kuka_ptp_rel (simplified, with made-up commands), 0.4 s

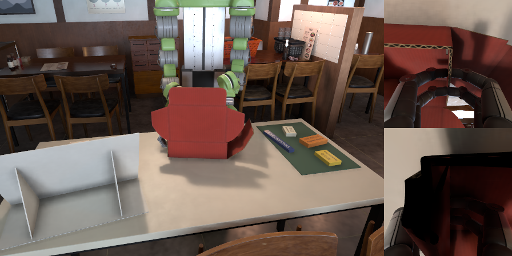R joints -10 5 27 77 134 118 60, 563 -138 -4, 24 -6 -97, 3 100 -6, 5, tips 18 -11 126, 18 10 123, -18 10 126, -18 -12 127. L joints -13 -13 52 72 141 106 68, 564 107 48, 42 -1 -91, 2 100 0, 0, tips 19 8 130, 18 -6 130, -18 -6 128, -18 5 128. Torso joints 683. Base. Camera 1633 6 622, -90 -4 -44, -4 100 -1

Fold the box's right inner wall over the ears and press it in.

R: PTP_REL {A1 0.31, A2 1.69, A3 3.89, A4 -1.69, A5 -4.24, A6 9.17, A7 -5.57}
R: GRIP(3.6)
R: SET_thumb({thumb_x 0.0, thumb_y -8.6, thumb_z 4.0})
R: SET_index({index_x 0.0, index_y 11.2, index_z 2.2})
R: SET_middle({middle_x 0.0, middle_y 11.4, middle_z 6.8})
R: SET_ring({ring_x 0.0, ring_y -14.9, ring_z 10.3})
L: PTP_REL {A1 0.01, A2 -0.41, A3 0.12, A4 0.43, A5 -0.01, A6 0.04, A7 -0.03}
